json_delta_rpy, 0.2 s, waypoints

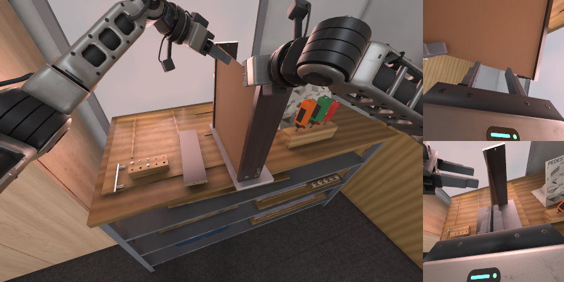R 514 -144 396, 88 16 -44, 17 -98 0, 3. L 614 -81 420, 34 -77 -54, 91 41 0, 55. Base. Camera 124 -9 541, 75 -8 -66, -10 -99 0

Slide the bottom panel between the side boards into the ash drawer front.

{"right": {"position": {"x": -0.9, "y": 0.0, "z": -1.7}, "rotation": {"roll": 0.4, "pitch": -0.4, "yaw": 0.0}, "grip": 0.00}, "left": {"position": {"x": -0.5, "y": 0.4, "z": 0.1}, "rotation": {"roll": -0.4, "pitch": 0.0, "yaw": 0.0}}}
